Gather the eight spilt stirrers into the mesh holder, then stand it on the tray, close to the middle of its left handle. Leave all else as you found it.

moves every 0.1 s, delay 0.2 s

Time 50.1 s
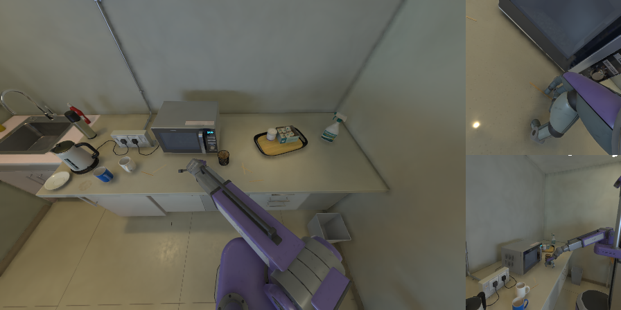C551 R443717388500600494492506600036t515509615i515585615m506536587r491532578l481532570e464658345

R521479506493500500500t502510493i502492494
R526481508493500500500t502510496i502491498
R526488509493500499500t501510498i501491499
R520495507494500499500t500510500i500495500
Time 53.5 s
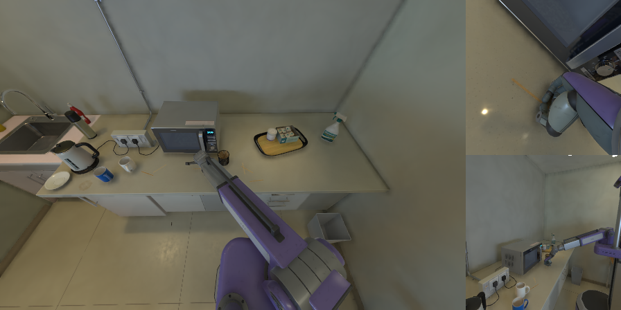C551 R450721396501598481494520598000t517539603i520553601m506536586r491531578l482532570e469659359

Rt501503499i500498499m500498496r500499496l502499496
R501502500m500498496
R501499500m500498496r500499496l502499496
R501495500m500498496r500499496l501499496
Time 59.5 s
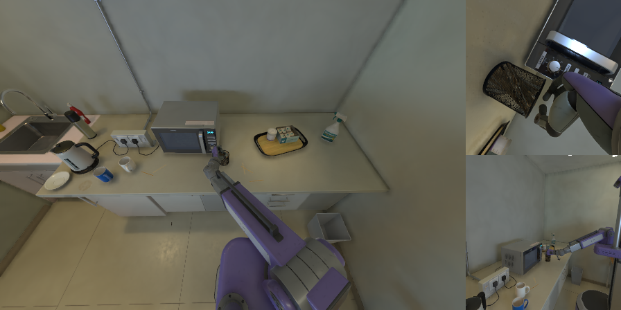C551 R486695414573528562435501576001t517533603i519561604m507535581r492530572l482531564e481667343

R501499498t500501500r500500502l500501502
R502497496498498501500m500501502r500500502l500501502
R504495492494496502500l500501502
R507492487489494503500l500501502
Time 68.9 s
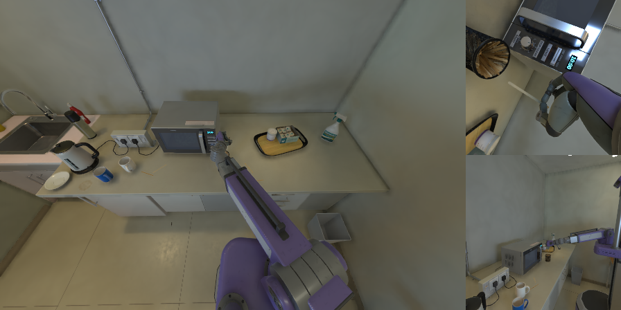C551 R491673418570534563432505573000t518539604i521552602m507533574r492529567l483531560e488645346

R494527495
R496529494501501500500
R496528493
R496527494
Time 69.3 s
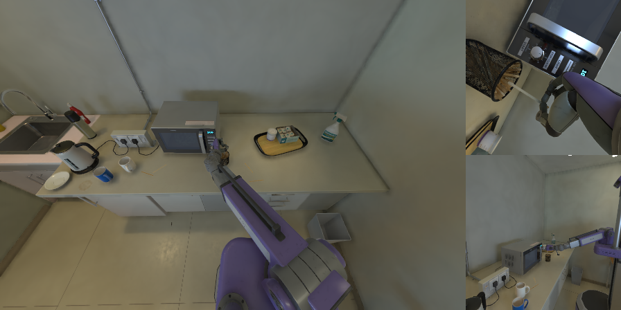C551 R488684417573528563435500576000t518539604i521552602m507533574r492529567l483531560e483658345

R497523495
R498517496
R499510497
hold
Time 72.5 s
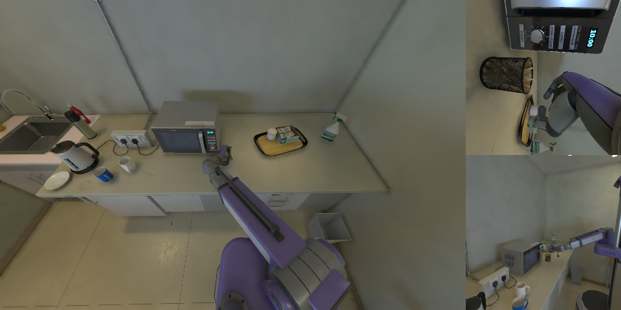C551 R497691403574560529479480596003t518532604i518564604m506536587r491531579l482533571e481656342

R517503491500515514500
R517504491500515514500
R517505491500515514500
R517505491501515514500
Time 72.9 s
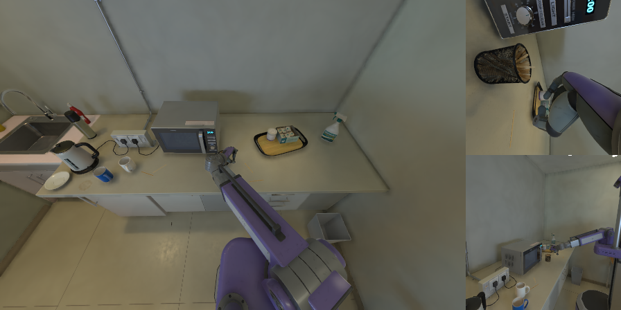C551 R503693399566574514503478598003t518532604i518564604m506536587r491531579l482533571e484653344

R517505491501515514500
R517506491500515513500
R517507491500515514500
R517507491500515514500
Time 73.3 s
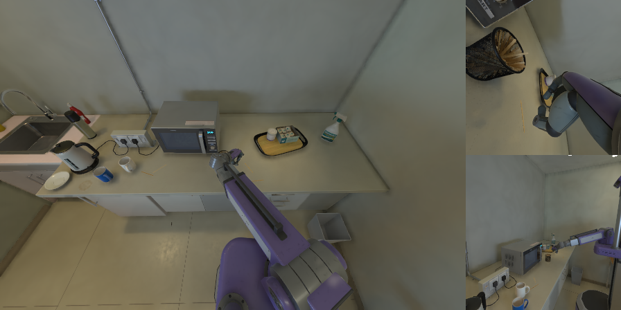C551 R509696395552585503527480594003t518532604i518564604m506536587r491531579l482533571e490650345

R517507491500515514500
R517508491500515514500
R517508491500514513500
R517508490500515514500
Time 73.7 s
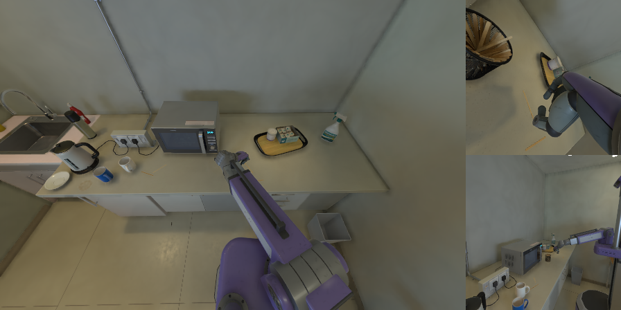C551 R515700391532595493552489585003t518532604i518564604m506536587r491531579l482533571e499648347

R517509490500515514500
R517509491500515514500
R517509491500515514500
R517509491500515514500
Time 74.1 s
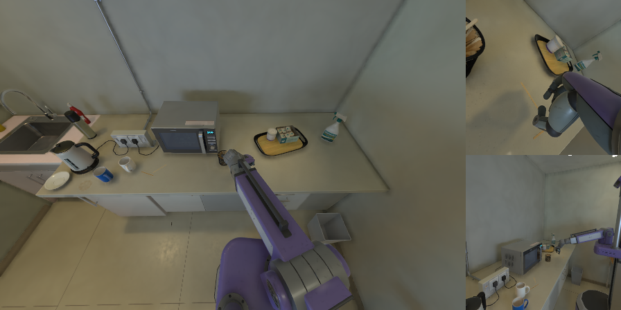C551 R521704387511599489569500572003t518532604i518564604m506536587r491531579l482533571e508647347

R516509491500514513500
R515509491500513512500
R511507493500510509500
R508504495500507506500
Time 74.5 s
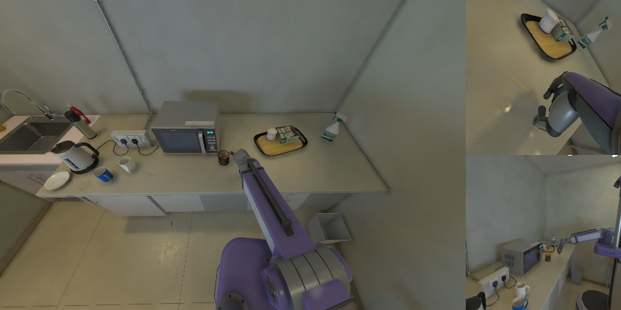C551 R526708384493599489580513559003t518532604i518564604m506536587r491531579l482533571e515647347

R505502497500503503500
hold
hold
hold
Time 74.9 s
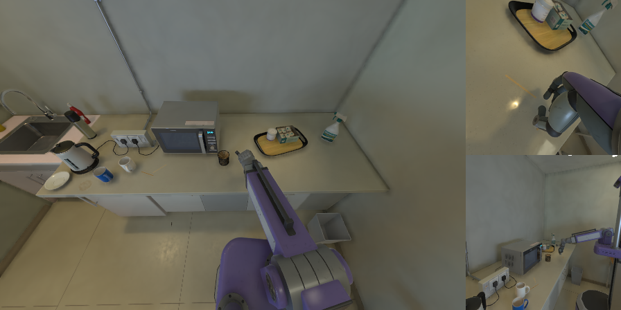C551 R528710382484598490583519553003t518532604i518564604m506536587r491531579l482533571e520648346

R501503503
R501509507
R502517512501501501500
R502522515
R502522513
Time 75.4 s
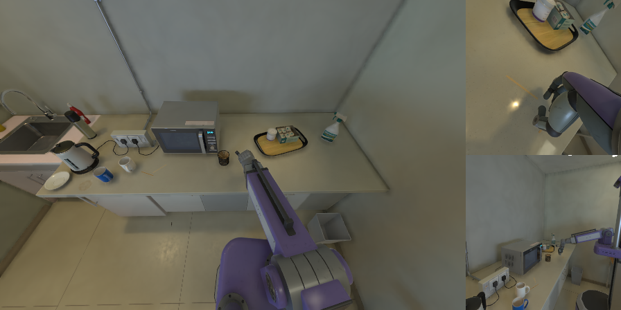C551 R528713385484598490583519552003t518532604i518564604m506536587r491531579l482533571e521651349

R502518508
R501512503
R501508500
Ri499503503
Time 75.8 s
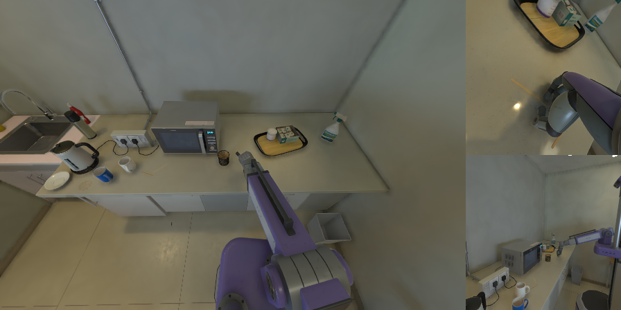C551 R529720389484598491583519552002t518532604i519562603m506536587r491531579l482533571e521657353

R499505499499500500500
Ri499505506
Ri498506506
Ri498507507
Rt500503500i499501504
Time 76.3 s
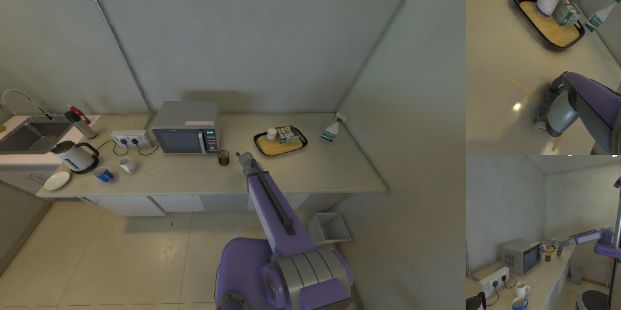C551 R529721389484598491584518552001t518532604i519560601m506536587r491531579l482533571e521658354

Rt500505500i500499503
Ri500498503
R498504499t500504500i500498503
Rt500504500i500498502
Ri500498502
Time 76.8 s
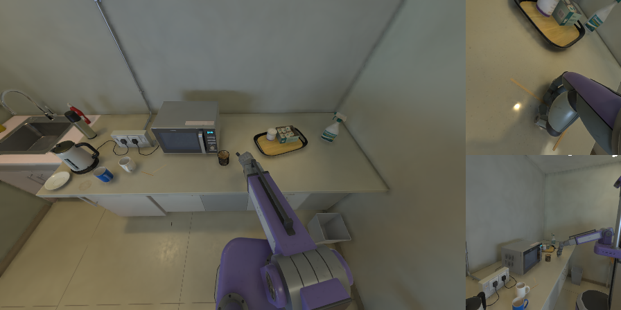C551 R529721389484598491584519552000t517536603i520556601m506536587r491531579l482533571e521658353

Rt500503501i500498502
Rt501503501
Rt501503501
Rt501501500i500499500m500500499r500500498l501500500
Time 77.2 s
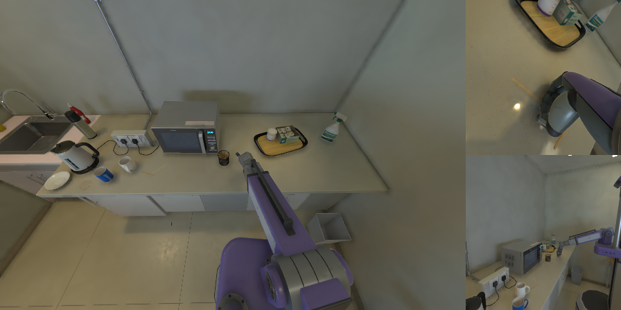C551 R529721389484598491583519552000t517539603i520553601m506536587r491531579l482533571e521658354

Rt501502499i500498499m500498496r500499496l501499496
hold
R501501500t501503499i500497499m500498496r500499496l501499496
R501497500m500498496r500499496l501499496
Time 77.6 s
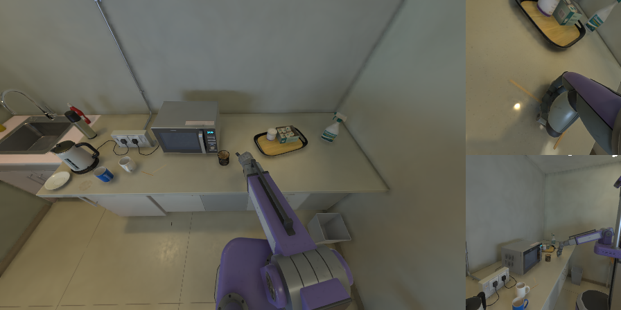C551 R529721389484598490583519552000t517539603i520553601m506535584r491531576l482532568e521658354

R501492500m500498496r500499496
R501487500t501504498m501499496r500499496l501500496
R501481499m500499496r500499496
R501477499r500499496l501500497
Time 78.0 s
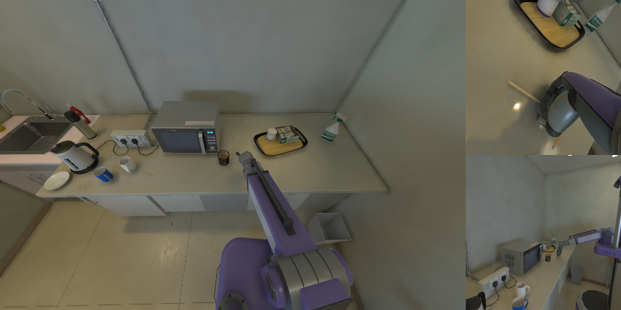C551 R529719389484598490583519552000t517539604i520551601m506533580r492529572l483531563e521656353

R501479499t500505497m500500497r500500496
hold
hold
Rm500500498r500500497
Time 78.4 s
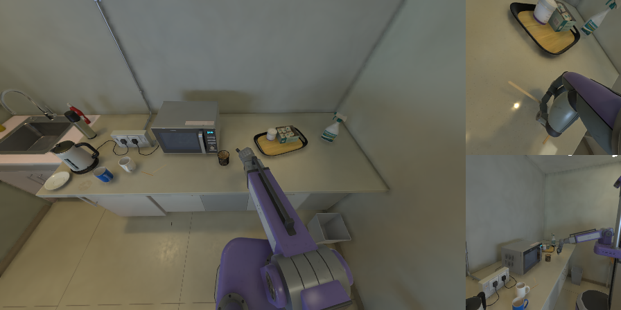C551 R529712389484598490583519552000t517539604i520551601m507533576r492529568l483531560e521650353

R500499499
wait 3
R500499500
hold
hold
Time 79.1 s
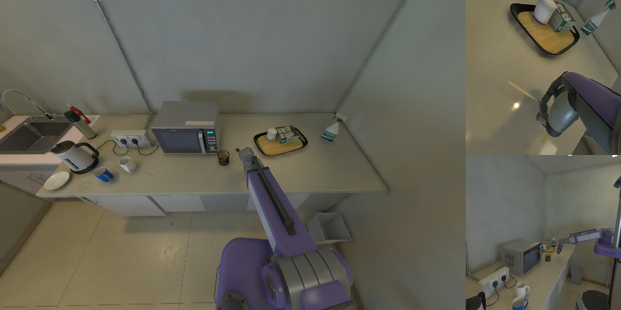C551 R529711389484598490583519552000t517539604i520551601m507533574r492529567l483531559e521650353

hold
R500497500500498499500
R499493500500496497500
R496488501500493493500
R494483502500490490500
